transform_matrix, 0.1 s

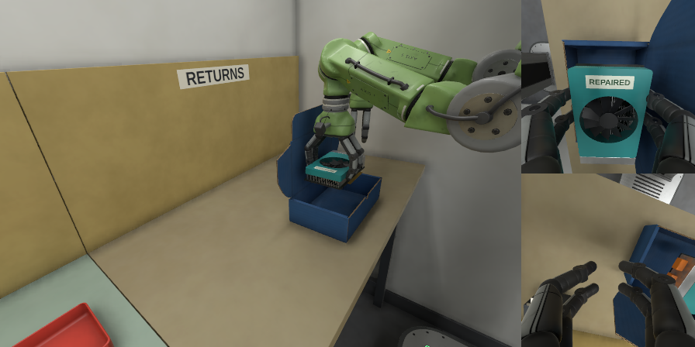R 473 -180 964, 0 1 -100, -33 94 1, 30, tips 19 -23 147, 18 23 147, -18 23 147, -18 -22 147. L 455 56 942, -1 0 -100, 100 -1 -1, 89, tips 19 54 147, 18 -51 147, -18 -51 146, -18 54 147. Base. Camera 212 627 1207, 59 -69 -41, -78 -63 -7
right matrix: -0.943 -0.333 -0.002 0.473 -0.333 0.943 0.006 -0.180 0.000 0.006 -1.000 0.964; gripper: 0.030; thumb: 0.019 -0.023 0.147; index: 0.018 0.023 0.147; middle: -0.018 0.023 0.147; ring: -0.018 -0.022 0.147
left matrix: 0.012 1.000 -0.006 0.455 1.000 -0.012 0.005 0.056 0.005 -0.006 -1.000 0.942; gripper: 0.089; thumb: 0.019 0.054 0.147; index: 0.018 -0.051 0.147; middle: -0.018 -0.051 0.146; ring: -0.018 0.054 0.147
base: 0.000 0.000 0.000

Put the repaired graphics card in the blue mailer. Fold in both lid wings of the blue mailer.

right matrix: -0.713 -0.701 -0.002 0.493 -0.701 0.713 0.006 -0.178 -0.003 0.005 -1.000 0.984; ring: -0.018 -0.023 0.147
left matrix: 0.012 1.000 0.002 0.454 1.000 -0.012 -0.003 0.055 -0.003 0.002 -1.000 0.944; gripper: 0.074; thumb: 0.019 0.021 0.144; index: 0.016 -0.002 0.137; middle: -0.020 -0.002 0.135; ring: -0.020 0.004 0.137
